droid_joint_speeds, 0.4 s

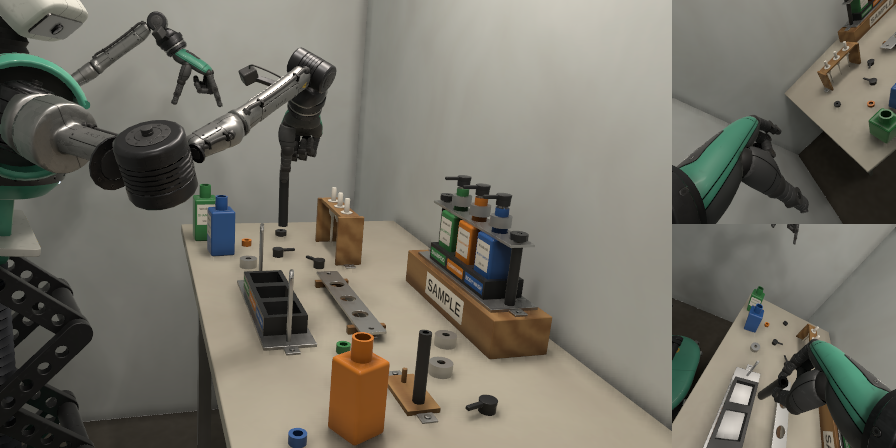R joints 78 68 -49 98 111 -85 -30, 478 -266 1050, -11 4 -99, 45 89 -1, 5, tips 15 32 124, 16 59 126, 7 45 62, -10 43 56, -22 42 51. L joints 73 65 -29 93 83 -91 -5, 531 369 1113, 0 1 -100, -91 42 0, 72, tips 15 12 123, 15 -105 124, 6 -44 75, -10 -40 66, -21 -39 60. Torso joints 229. Base. Camera -62 -1340 1293, 50 82 -27, 86 -51 6

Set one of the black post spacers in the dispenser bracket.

[0.06, -0.43, -0.04, 0.04, -0.07, -0.10, 0.01, 1.00, 0.000, 0.000, 0.000, 0.000, 0.000, 0.000, 0.000, 0.000, 0.000, 0.000, 0.000, 0.000, 0.000, 0.000, 0.000, 0.00, 0.00, 0.00, 0.00, 0.00, 0.00, 0.00, 0.25, 0.000, 0.000, 0.000, 0.000, 0.000, 0.000, 0.000, 0.000, 0.000, 0.000, 0.000, 0.000, 0.000, 0.000, 0.000, 0.000, 0.000, 0.000, 0.000]
